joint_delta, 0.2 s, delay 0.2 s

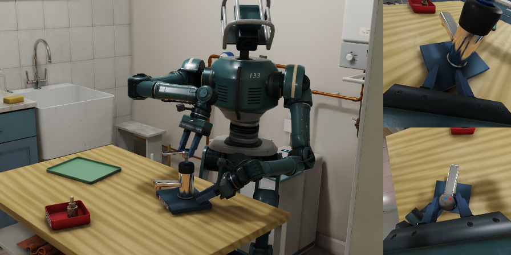R joints 92 25 -89 102 -114 100 105, 506 -107 191, 39 -24 -89, -52 -85 0, 40. L joints 36 10 -35 74 -104 67 -61, 522 -44 36, 8 -84 -54, -100 -9 0, 40. Torso joints 429. Base. Camera 2095 343 753, -93 -25 -28, -27 96 2

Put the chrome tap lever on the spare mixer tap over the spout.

R481499488493482483501490 L499497489479484498493500 T499 B500500500
